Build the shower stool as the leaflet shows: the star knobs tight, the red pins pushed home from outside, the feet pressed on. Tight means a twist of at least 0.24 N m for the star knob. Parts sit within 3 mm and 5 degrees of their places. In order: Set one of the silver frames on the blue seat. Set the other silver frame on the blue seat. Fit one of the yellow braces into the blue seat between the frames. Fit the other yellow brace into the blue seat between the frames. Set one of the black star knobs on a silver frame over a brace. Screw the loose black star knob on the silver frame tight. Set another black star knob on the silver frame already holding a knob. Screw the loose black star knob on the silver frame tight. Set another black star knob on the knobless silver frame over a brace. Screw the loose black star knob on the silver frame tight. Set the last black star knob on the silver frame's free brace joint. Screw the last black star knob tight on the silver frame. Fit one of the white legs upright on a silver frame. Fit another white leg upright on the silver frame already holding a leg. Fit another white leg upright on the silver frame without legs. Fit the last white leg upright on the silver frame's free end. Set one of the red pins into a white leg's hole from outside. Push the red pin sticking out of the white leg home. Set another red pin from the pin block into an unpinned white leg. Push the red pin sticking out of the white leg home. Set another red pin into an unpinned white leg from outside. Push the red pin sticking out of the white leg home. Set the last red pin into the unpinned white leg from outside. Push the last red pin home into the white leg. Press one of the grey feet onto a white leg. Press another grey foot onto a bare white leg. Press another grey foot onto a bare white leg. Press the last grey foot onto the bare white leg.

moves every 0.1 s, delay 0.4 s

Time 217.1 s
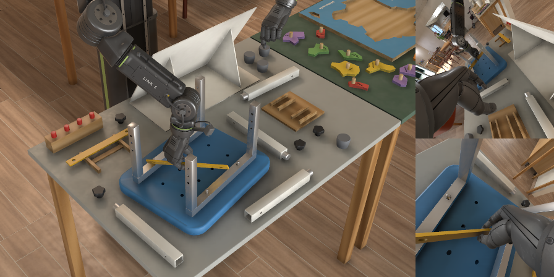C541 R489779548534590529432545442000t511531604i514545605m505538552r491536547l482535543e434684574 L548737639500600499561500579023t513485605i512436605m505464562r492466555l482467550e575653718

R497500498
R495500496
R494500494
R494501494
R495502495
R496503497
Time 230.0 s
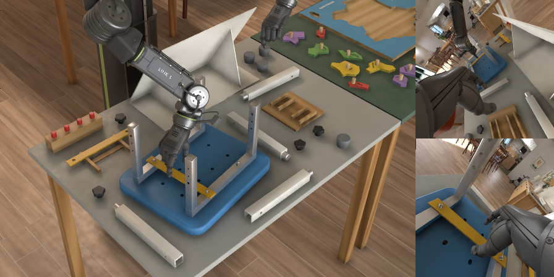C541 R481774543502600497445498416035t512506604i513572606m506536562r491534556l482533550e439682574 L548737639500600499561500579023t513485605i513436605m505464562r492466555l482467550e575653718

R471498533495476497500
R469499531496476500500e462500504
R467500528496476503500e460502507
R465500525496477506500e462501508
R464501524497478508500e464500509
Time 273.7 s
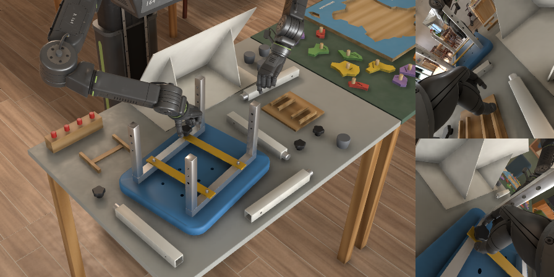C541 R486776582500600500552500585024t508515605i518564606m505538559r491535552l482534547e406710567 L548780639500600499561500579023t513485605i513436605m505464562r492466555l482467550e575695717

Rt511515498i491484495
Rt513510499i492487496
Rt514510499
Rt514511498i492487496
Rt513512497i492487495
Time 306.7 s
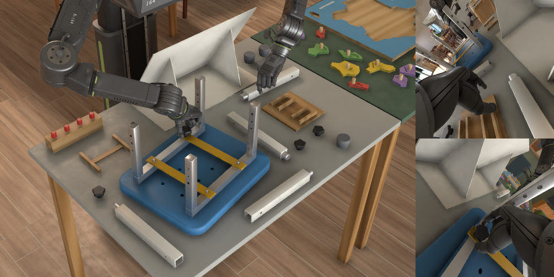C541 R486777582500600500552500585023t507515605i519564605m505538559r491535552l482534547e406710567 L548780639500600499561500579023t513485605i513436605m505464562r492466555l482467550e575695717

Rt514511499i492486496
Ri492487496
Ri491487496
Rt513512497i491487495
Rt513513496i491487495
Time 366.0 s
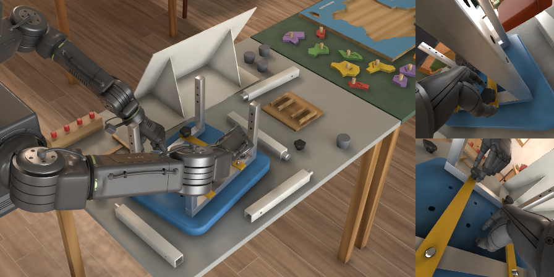C541 R503787548500600501439500579009t513524604i513555605m505536562r492534555l482533550e494709470 L465777554500600500403500523030t513490604i513431605m506463563r491466555l482467550e383698587

Ri499504501
Rt499487502
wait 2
Rt500486502i500505502 L500501500t500495500i500505500
hold
Lt500495500i500505500
Rt499487501 L500500500t500496500i500505500
Lt500496500i500505500
Rt499490501 Lt500501500i500505500
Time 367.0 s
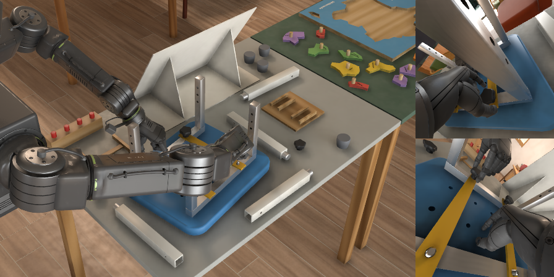C541 R503787548500600500439500579009t513524604i513555605m505536562r492534555l482533550e494709470 L465777554500600500403500523030t513490604i513432605m506463563r491466555l482467550e383698587

Ri499505500 L500500500500505500500t500499500i500501500
Rt500493501 L500500499500510500500t501485497i502515496m500500498r500500499l500500499
Rt500494501i499505500 L500500500500514500500t503471491i504528489m500500497r500500497l500500498
Rt500495500 L501500500500516500500l501500498
Rt500496500 L501500500500518500500t502472491i504529489m500500497l501500498e505497498
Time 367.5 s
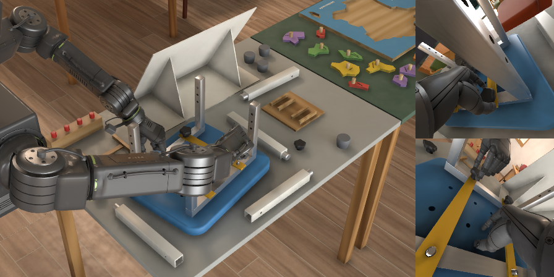C541 R503786547500600501439500579015t512518605i513555606m505536562r492534555l482533550e494709470 L465777554500600500403500523021t513484605i513439606m506463563r491466555l482467550e383698587

L501500500500518500500i504529488r500500498l501499498
Rt500497501 L500500500500519500500t501471490i504529488m500500497r500500498
Rt500498501i500502501 L500500500500519500500t502469489i504529488r500500498l500500498
Rt500499501 L500500499500519500500t502469488i504530487m500500497r500500498l500500498
Ri500501500 L500500499500519499500t502466486i505533485r500500498
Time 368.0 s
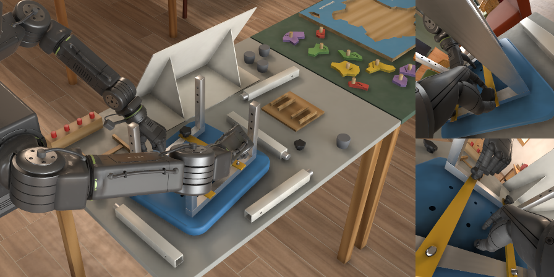C541 R503786547500600500439500579016t512519605i512557605m505536562r492534555l482533550e494709470 L465777554500600500409500541017t514482604i513441605m506463560r492466553l482467548e386693587

Rt500499500 L500500500500519499500t502463483i507536482m500500498r500499498l500500498
Rt501500500 L500499500499519500500m500500498r500499498l500499498
Rt501501500i499500500 L501499499500519500500
Ri500499500 L501500499500519500500i507537481m500499498r500499499
Rt501503500 L501500499500518500500
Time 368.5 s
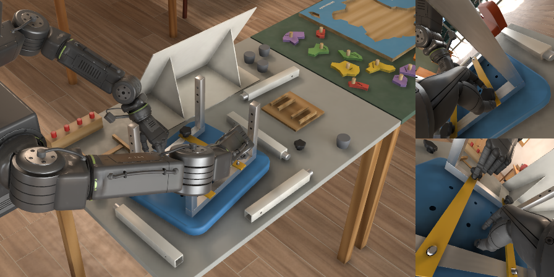C541 R503786547500600500439500579015t512520605i512557606m505536562r492534555l482533550e494709470 L465777554500600500424500564017t515482604i512442605m506463555r492466550l482467545e384701586

L501499499500518500500
Rt501504499i500498500 L501499500500519500500e513504492
L501500500500519500500
Rt501505499 L501500499500519500500t500464484r500499499l500499500
Rt501506499i500497500 L501499499500518500500
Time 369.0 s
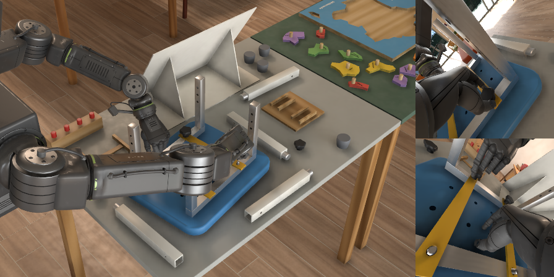C541 R503786547500600500439500579015t512519605i512558605m505536562r492534555l482533550e494709470 L465777554500600500444500583017t515481604i512441605m506462553r492465548l482466543e386706584

Rt501507499 L501499499500518500500
Rt501508499 L501500499501519500500e518497490
L501500499501519500500
Rt501509499i500496500 L501499499501518500500
Rt502510499i501496500 L501499500500516500500
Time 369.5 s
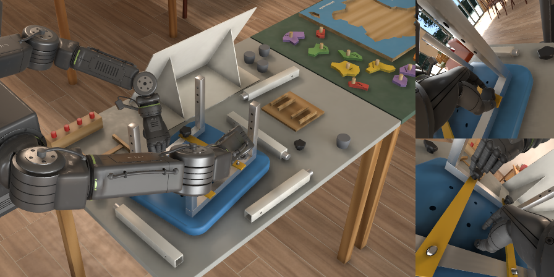C541 R503786547500600500439500579015t512519605i512557605m505536562r492534555l482533550e494709470 L465777554500600499466501594017t515481604i512442605m506462552r492464547l482465543e391708581

L501499499500514500500
Rt502511498i501495499
hold
Rt501512498
Ri500494499 Lt500463483i507537481
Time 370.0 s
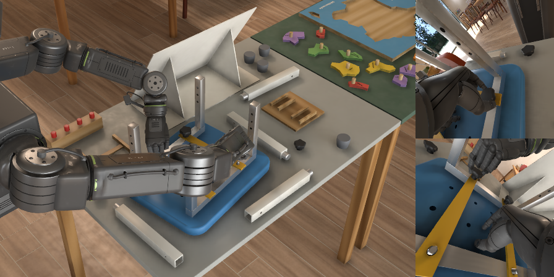C541 R503786547500600501439499579015t512520605i512557606m505536562r492534555l482533550e494709470 L464777554500600500492500600017t514481604i512442605m506462552r492464547l482465543e398708577

Rt502513498i501493499
Rt502513497
L500500500
Rt502513496i501492498
Rt500498500
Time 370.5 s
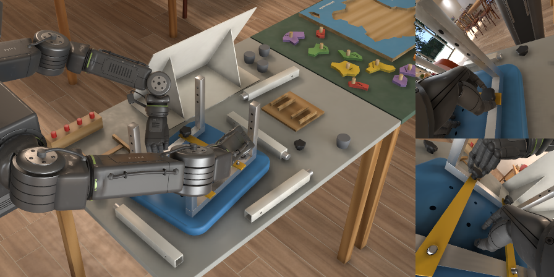C541 R503786547500600500439500579014t512520605i512558606m505536562r492534555l482533550e494709470 L464777554500600499502501600017t514481604i512442605m506462552r492464547l482465543e399708575

Rt499492502
Rt498491502 L500500499
hold
Rt499494502i501496500
Rt499493502
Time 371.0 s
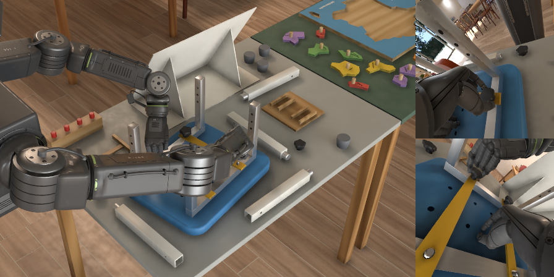C541 R503787548499600501439499579000t514533602i513554605m505536562r492534555l482533550e494709470 L464778555500600499502501600017t512481604i513441605m506462552r492464547l482465543e399708576

Rt498492502
L501499499t501480494i503521493
Rt498490502i501497500 L502499499t501500500i500501500
Lt500501500i500499500
Rt498489501 L502499499500501500500t500501500i500498500
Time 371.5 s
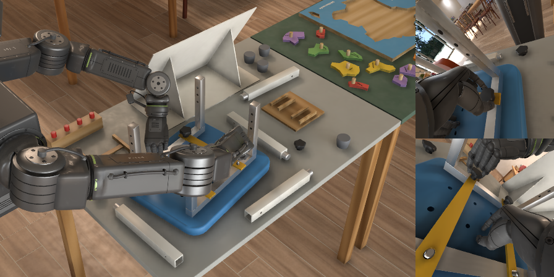C541 R503787548499600501439499579005t514528604i513554605m505536562r492534555l482533550e494709470 L464778555500600500502500600017t511481604i513441605m506462552r492464547l482465543e399708576

Rt497489501 Lt499501500i500498500
Rt497489501i500498500 Lt500502500i500498500
Rt497490501 Lt500508500i500492500m500501504r500501503l500502502
Lt500506500i499494500m500502506l500501502
Ri501498499 Lt500503500i499497500m500502506r500502506l501502505
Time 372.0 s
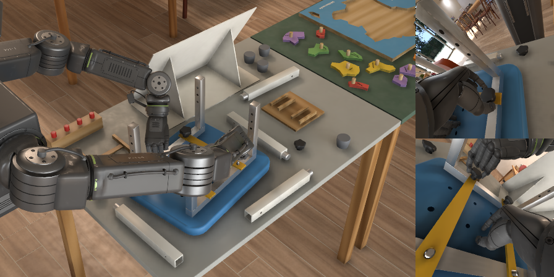C541 R503786548500600501439499579008t513525604i513554605m505536562r492534555l482533550e494709470 L465777554500600499502501600021t512484604i513439605m506462552r492464547l482465543e399708575

Lt501500500m500500505l500500503
Ri501498499 Lm500500504r500500503l500500502
Lr500500502l500500501
Rt499496501 L500500500500492501500l500500501
L500500500500477501500r500500502l501501502
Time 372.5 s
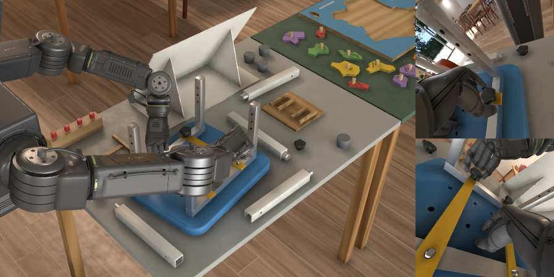C541 R503786548500600501439499579012t513521604i513555605m505536562r492534555l482533550e494709470 L465777554500600499503501600029t512490604i513432605m506464559r492466552l482467547e400708575

Rt500498501 L500500500500464500500
Rt500499501i500497500 L500500500500457500500r500500501l500500501e467492523
L500500500500455500500l500500501
Rt501499501 L500500500499454500500
Rt502500501 L500500500500453500500
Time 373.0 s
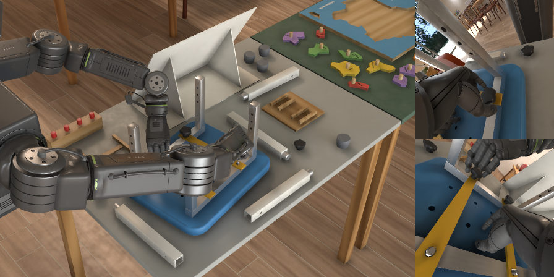C541 R503786547500600500439500579015t511519605i513556605m505536562r492534555l482533550e494709470 L465777554499600500488500599029t513489604i512433605m506464562r492466555l482467549e398708576

L500500499500453500500e494467510
Rt502501500i499500500 L500499499499456500500
Rt502501500 L500499499498460499500e505470502
Ri500501500 L500499498498465499500e494498503
Rt503502500i500501500 L501499498499474499500
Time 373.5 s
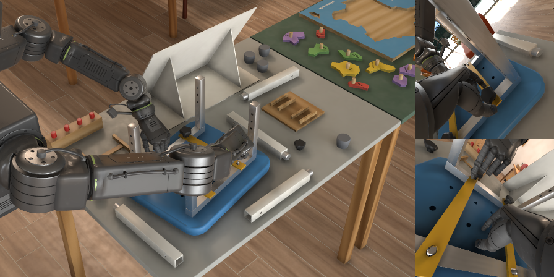C541 R503786547501600500439501579012t511520605i513554605m505536562r492534555l482533550e494709470 L465778555499600501429499570029t513489604i512433605m506464562r492466556l482467550e386703585

Rt503502500i500501500 L502499500
hold
Rt503503500i499502500
Ri499502501 L501500500
Rt504504500
